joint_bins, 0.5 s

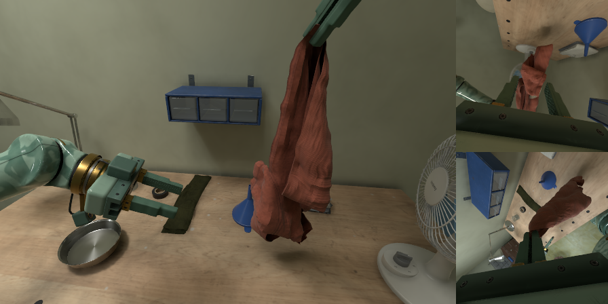R joints 127 20 -57 73 -126 130 60, 485 -62 1411, 36 44 -82, -55 -61 -57, 3. L joints 74 72 -57 123 141 -55 -29, 431 153 1148, 19 -89 -42, 98 19 5, 50. Torso joints 326. Base. Head 8 27. Camera 161 13 1392, 88 13 -46, 14 -99 0

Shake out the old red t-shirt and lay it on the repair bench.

131 129 120 124 138 119 75 12 134 117 127 128 124 127 140 116 128 128 128 128 128 128
